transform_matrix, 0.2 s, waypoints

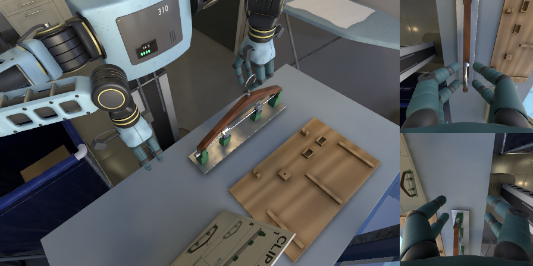R 338 -220 191, 8 0 -100, -100 1 -8, 69, tips 19 -43 131, 19 43 131, -19 43 131, -19 -42 132. L 390 128 263, 0 0 -100, 100 1 0, 21, tips 19 19 131, 19 -18 131, -19 -19 131, -19 19 131. Base. Camera 655 -276 682, -45 34 -83, 66 75 -4
right matrix: -0.014 -0.996 0.084 0.338 -1.000 0.014 -0.002 -0.220 0.001 -0.084 -0.996 0.191; gripper: 0.069; thumb: 0.019 -0.043 0.131; index: 0.019 0.043 0.131; middle: -0.019 0.043 0.131; ring: -0.019 -0.042 0.132
left matrix: -0.007 1.000 0.000 0.390 1.000 0.007 -0.003 0.128 -0.003 0.000 -1.000 0.263; gripper: 0.021; thumb: 0.019 0.019 0.131; index: 0.019 -0.018 0.131; middle: -0.019 -0.019 0.131; ring: -0.019 0.019 0.131
base: 0.000 0.000 0.000

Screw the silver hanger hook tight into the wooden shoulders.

right matrix: -0.014 -0.996 0.085 0.338 -1.000 0.014 -0.003 -0.220 0.002 -0.085 -0.996 0.192; thumb: 0.019 -0.041 0.131; index: 0.019 0.043 0.132; ring: -0.019 -0.043 0.132
left matrix: -0.059 0.998 -0.001 0.389 0.998 0.059 -0.002 0.128 -0.002 -0.001 -1.000 0.261; gripper: 0.014; thumb: 0.019 0.013 0.131; index: 0.019 -0.013 0.131; middle: -0.019 -0.013 0.131; ring: -0.019 0.015 0.131
base: 0.001 0.000 0.001
